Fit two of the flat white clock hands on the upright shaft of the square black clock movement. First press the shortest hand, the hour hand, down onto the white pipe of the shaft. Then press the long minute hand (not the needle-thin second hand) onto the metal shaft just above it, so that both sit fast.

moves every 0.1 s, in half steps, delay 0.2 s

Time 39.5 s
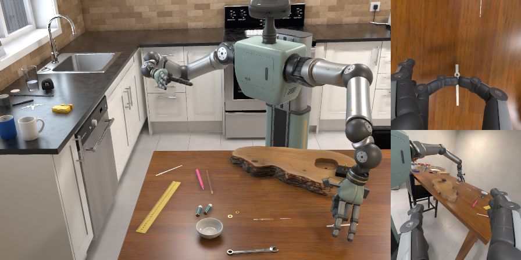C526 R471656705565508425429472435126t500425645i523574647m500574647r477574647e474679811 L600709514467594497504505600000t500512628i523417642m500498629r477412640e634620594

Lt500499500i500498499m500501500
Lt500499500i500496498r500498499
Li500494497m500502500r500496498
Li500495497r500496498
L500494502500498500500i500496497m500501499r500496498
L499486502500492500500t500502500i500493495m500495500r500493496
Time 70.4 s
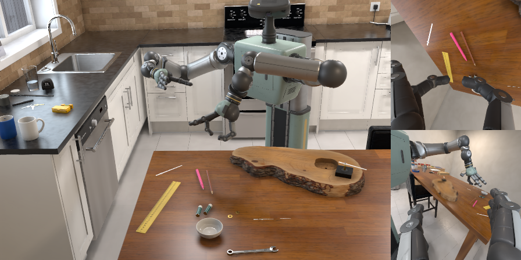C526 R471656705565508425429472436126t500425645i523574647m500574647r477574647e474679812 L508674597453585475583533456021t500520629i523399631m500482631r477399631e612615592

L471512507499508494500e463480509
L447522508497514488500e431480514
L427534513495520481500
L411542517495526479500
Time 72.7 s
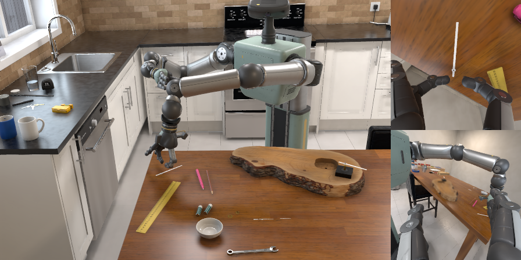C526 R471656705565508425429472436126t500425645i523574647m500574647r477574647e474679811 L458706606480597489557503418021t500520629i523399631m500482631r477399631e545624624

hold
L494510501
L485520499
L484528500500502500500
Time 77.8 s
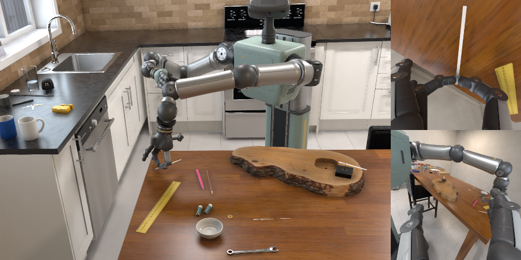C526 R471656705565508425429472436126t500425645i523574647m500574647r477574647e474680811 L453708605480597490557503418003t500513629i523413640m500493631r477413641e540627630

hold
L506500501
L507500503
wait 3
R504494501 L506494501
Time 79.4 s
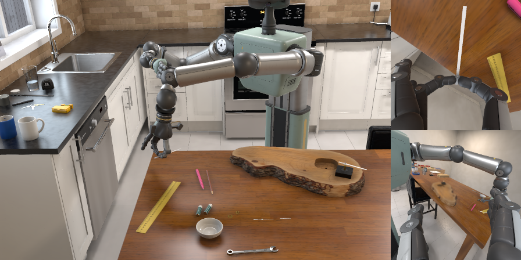C526 R471643705565508425429472436126t500425645i523574647m500574647r477574647e474668811 L453695605480597490557503418003t500513629i523413640m500493631r477413640e541614630

R504458499e498456499 L506458501e494466508
R504456499e498454499 L504456501e494464508
R504456501e498454500 L504458501e494462508
R504458501e498456500 L504460501e494464508
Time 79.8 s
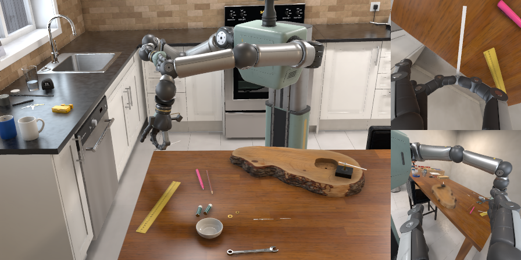C526 R471634705565508425429472436126t500425645i523574647m500574647r477574647e474659811 L453685605480597490557503418003t500513629i523413640m500493631r477413640e541605630

R504460501e498456499 L506458501e494466508
R504458499e498456499 L506456501e496464507
R504456499e496456499 L506456499e496462507
R504462501e498460499 L506464501e494468508
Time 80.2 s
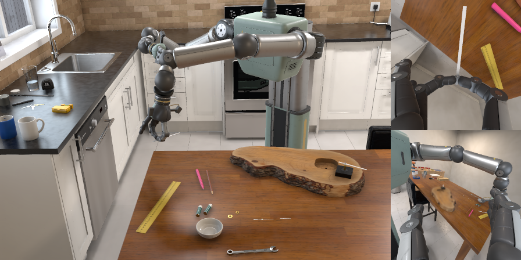C526 R471625705565508425429472435126t500425645i523574647m500574647r477574647e474649811 L453677605480597490557503418003t500513629i523413640m500493631r477413640e541596630

R504470501e500460500 L506472501e494474508
R504482499e500470502 L504482501e494484508
hold
hold
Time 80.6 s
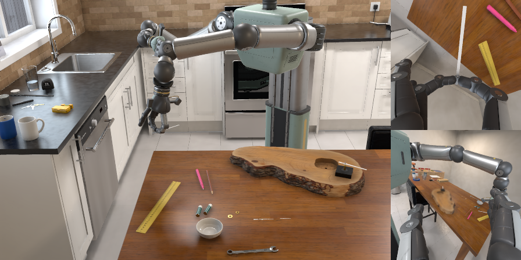C526 R471616705565508425429472436126t500425645i523574647m500574647r477574647e474640811 L453668605480597490557503418003t500513629i523413640m500493631r477413640e541587630

hold
hold
hold
L528500496500502500500
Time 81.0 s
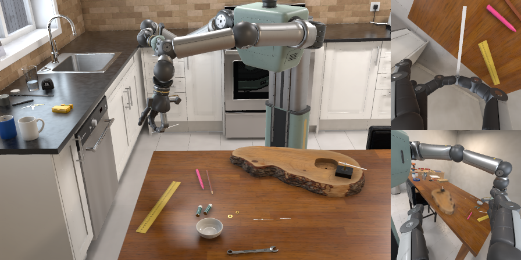C526 R471616705565508425429472436126t500425645i523574647m500574647r477574647e474639812 L453668605480597490557503418003t500513629i523413640m500493631r477413640e541587630

L552502492500504500500
L577502486502508500500
L599502483502514500500
L608504481500518500500
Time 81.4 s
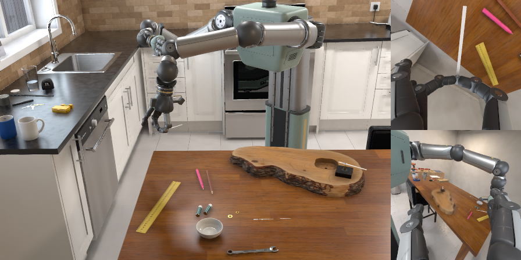C526 R471616705565508425429472436126t500425645i523574647m500574647r477574647e474639812 L458669605480597490556503417003t500513629i523413640m500493631r477413640e546585623

L611504482500520500500
L611504484501520498500t500496498i500501501m500506497r500501500
L611508484501520498500i500503502m500507496r500503502e594490453
L609508483502520500500t500495497i500504502m500508495r500505503
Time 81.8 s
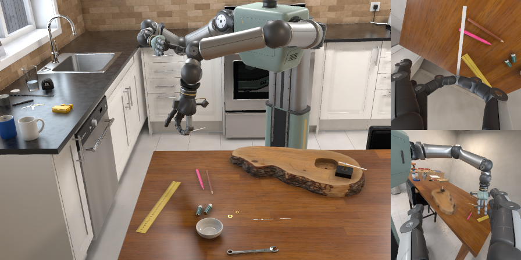C526 R471616705565508425429472436126t500425645i523574647m500574647r477574647e474639812 L480670600478597492545503411003t500513629i523413640m500493631r477413640e568581604

L612506480502520500500t500496498m500507496r500506503
L612506478500518498500t500495497i500504502m500508495
L610510480500518498500t500496498i500504502m500507496
L612510480500518500500m500506497
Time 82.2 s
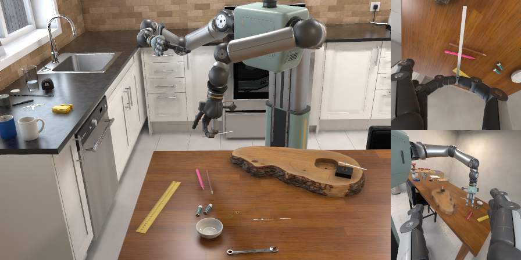C526 R471616705565508425429472436126t500425645i523574647m500574647r477574647e474639812 L504671596478597496531503405003t500513629i523416642m500493631r477417643e592580594

L610508480500518500500t500497498i500500499m500505497r500498499e607508493
L611510482500518500500t500496498i500498499m500506497r500497499
L609508483500518500500t500497498i500496498m500505497r500496498
L612510480500518500500i500496498r500496498
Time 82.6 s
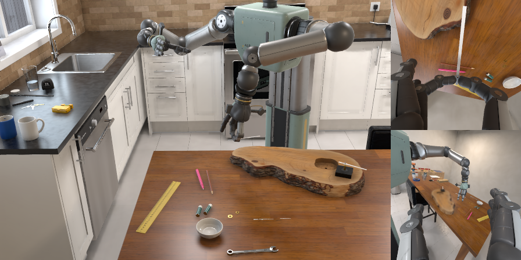C526 R471616705565508425429472436126t500425645i523574647m500574647r477574647e474639812 L529674591478597498517502401003t500513629i523420644m500493631r477420644e616582590

L610512480500518500500
L610514480500518500500t500496498i500499500m500506496r500499500
L609512483500518500500i500502501m500507495r500502501
L611514482500520500500t500495497i500505502m500508495r500505502
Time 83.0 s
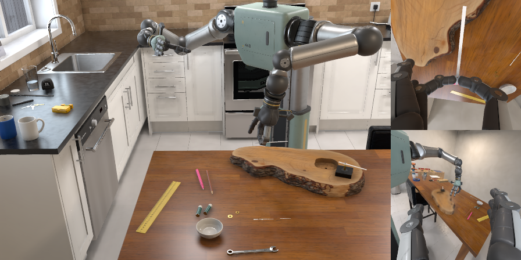C526 R471616705565508425429472436126t500425645i523574647m500574647r477574647e474639812 L553676587477597501503502400003t500513629i523416642m500493631r477416642e641589594

L611514482500520500500t500494497m500509495
L607514481500520500500i500504502r500504502
L607516481500520500500
L609520483498520500500t500494496i500502501r500502501e562528553
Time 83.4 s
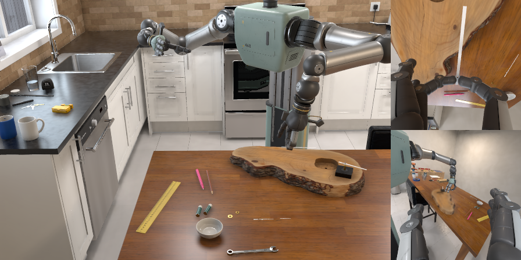C526 R471616705565508425429472436126t500425645i523574647m500574647r477574647e474639811 L577679583476597505489502401002t500513629i523419643m500493631r477419643e662599604

L607520483499520502500e553512549
L607520483499522502500e545492543
L603522482498522500500e533482535
L589522485498516500500e525480527
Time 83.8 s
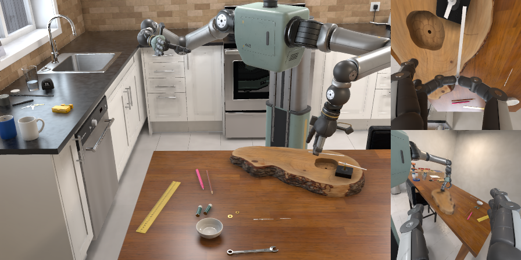C526 R471616705565508425429472436126t500425645i523574647m500574647r477574647e474639811 L601684578476597508473501404002t500513629i523422645m500493631r477422645e676605616

L575518487498508500500e520476522
L555514491t500495497m500508495e511478514
L536508496t500497498i500499500m500505497r500499500e506482507
L518504498500500500500i500495498r500496498
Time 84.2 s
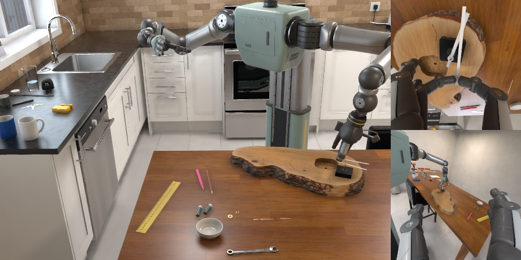C526 R471616705565508425429472436126t500425645i523574647m500574647r477574647e474639811 L620689574475596510462500407002t500513629i523422645m500493631r477422645e683601623

Li500493497r500494497
Li500493497r500493497
Li500495497r500494497
hold
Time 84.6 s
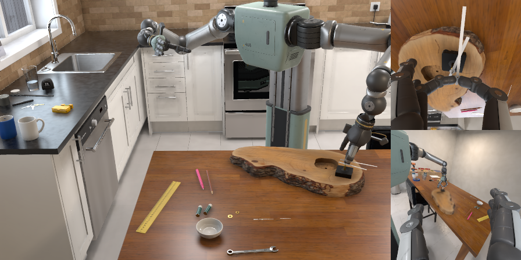C526 R471616705565508425429472436126t500425645i523574647m500574647r477574647e474638812 L625690573476596510462500408002t500513629i523418643m500493632r477419643e683598624

hold
L499498504
L497498505
Li500499499r500499499
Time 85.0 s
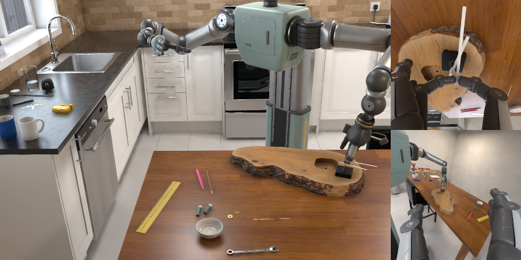C526 R471616705565508425429472436126t500425645i523574647m500574647r477574647e474638812 L625690573476596510462500408002t500513629i523413641m500493632r477413641e683598624

hold
hold
L500500510
L502502518
L502506518
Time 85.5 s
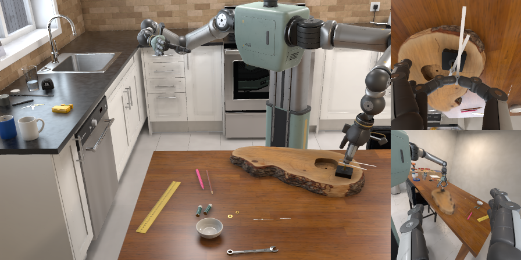C526 R471616705565508425429472436126t500425645i523574647m500574647r477574647e474638812 L625690574476596510462500408002t500513629i523413640m500493632r477412640e683599624

L502506510
L501504504
hold
L500500502
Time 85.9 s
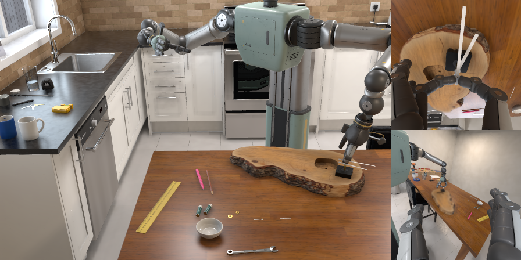C526 R471616705565508425429472436126t500425645i523574647m500574647r477574647e474638812 L625692576476596510462500408002t500513629i523412640m500493632r477412640e685598625

hold
hold
L501500504
L500502502
L502504501
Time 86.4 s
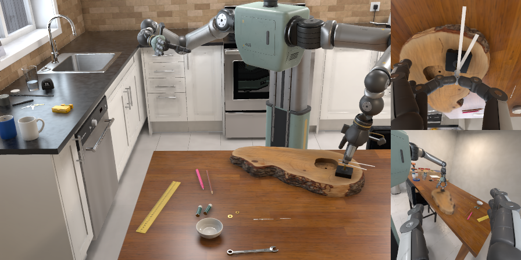C526 R471616705565508425429472436126t500425645i523574647m500574647r477574647e474638812 L625692576476596510462500408002t500513629i523412640m500493632r477412640e685598625

L502504501
hold
L501498504
L499498504
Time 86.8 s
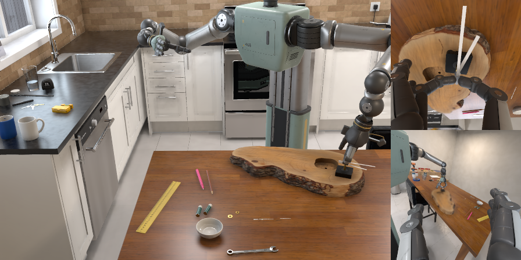C526 R471616705565508425429472436126t500425645i523574647m500574647r477574647e474638812 L625693576476596510462500408002t500513629i523412640m500493632r477412640e684598625

hold
L498500500
hold
L502498500
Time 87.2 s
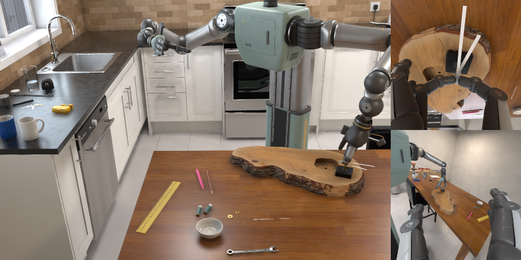C526 R471616705565508425429472436126t500425645i523574647m500574647r477574647e474638812 L625693577476596510462500408002t500513629i523412640m500493632r477412640e684598625

hold
L502500501
L503500503
hold
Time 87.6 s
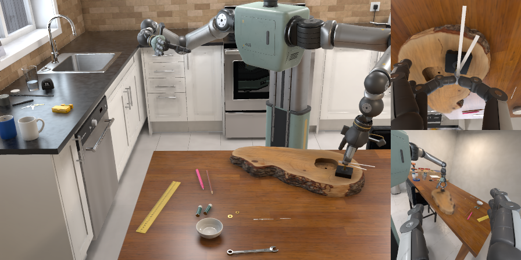C526 R471616705565508425429472436126t500425645i523574647m500574647r477574647e474638812 L625693576476596510462500408003t500513629i523412640m500493631r477412640e684598625

L501500504
hold
L500500502
hold
hold
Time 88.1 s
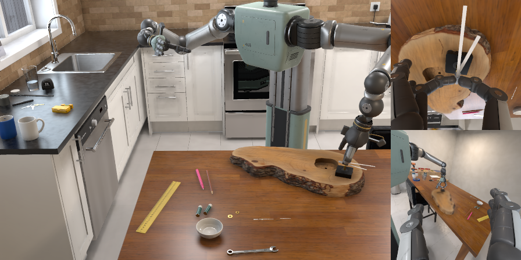C526 R471616705565508425429472436126t500425645i523574647m500574647r477574647e474638812 L625694576476596510462500408003t500513629i523412640m500493631r477412640e684598625

hold
L500502502
L500504502
L500506502
L500510502t500496498i500501501m500506497r500501501
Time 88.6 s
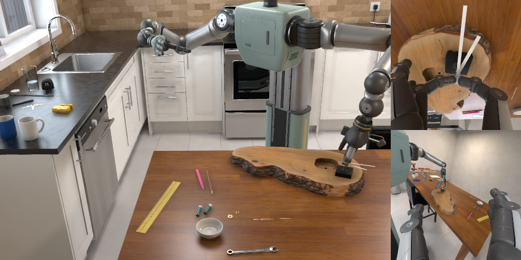C526 R471616705565508425429472436126t500425645i523574647m500574647r477574647e474638812 L625694576476596510462500408003t500513629i523412640m500493631r477412640e684598625

L500512502i500503502m500507497r500504502
L500514502t500495498i500504503m500508496r500505503
L502516501t500495498i500506503m500509496r500506503
L502518501t500495498i500506503r500505503
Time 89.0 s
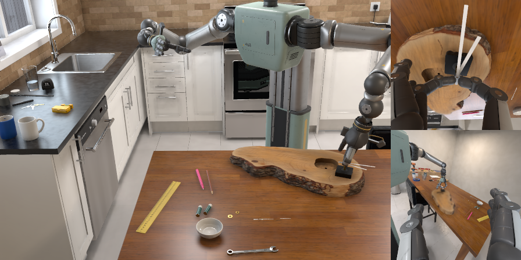C526 R471616705565508425429472436126t500425645i523574647m500574647r477574647e474638811 L625695576475596510462500408003t500513628i523413640m500492630r477413640e684598624

Li500506503m500510496r500505503
hold
L503510503r500503501
L503504503
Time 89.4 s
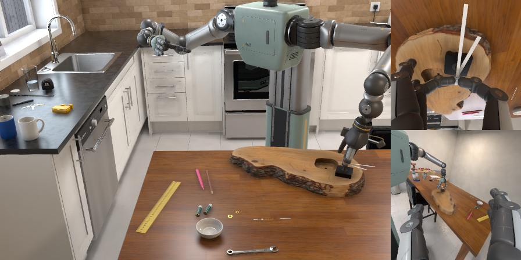C526 R471616705565508425429472436126t500425645i523574647m500574647r477574647e474638812 L625695576475596510462499408003t500513627i523420644m500492629r477419644e684598624

L502498501
L500494502
L501492504
L503490503t500496498m500507496
